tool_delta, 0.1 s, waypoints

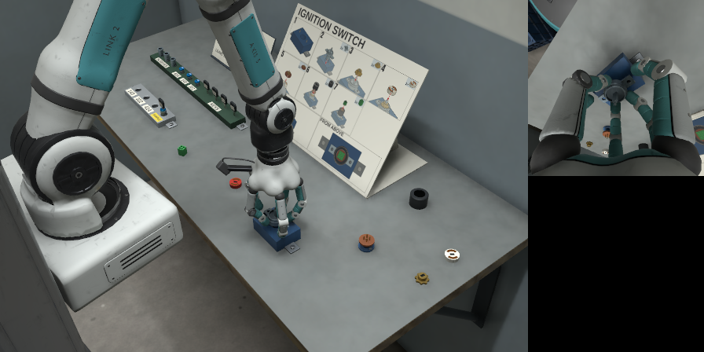R -26 837 849, -1 100 -2, 87 2 49, 32, tips 0 -25 147, 45 -14 147, 14 19 147, -15 19 148, -45 -14 147. Base. Camera 891, -4 65 76, 100 6 0

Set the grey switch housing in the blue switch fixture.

R500500508500500500486t500512494i500500499m488490493r512490492l500500499 B501499500
